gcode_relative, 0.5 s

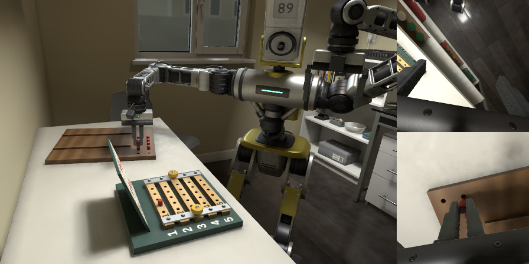R 322 -429 68, 0 0 -100, 60 -80 0, 11. L 317 191 321, 0 0 -100, 0 100 0, 110. Base. Camera 1116 202 486, -84 -41 -35, -45 89 4

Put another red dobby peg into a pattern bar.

T1 G91 G1 X64.8 Y67.1 Z30.3 A0.0 B-0.2 C3.5 S0.4
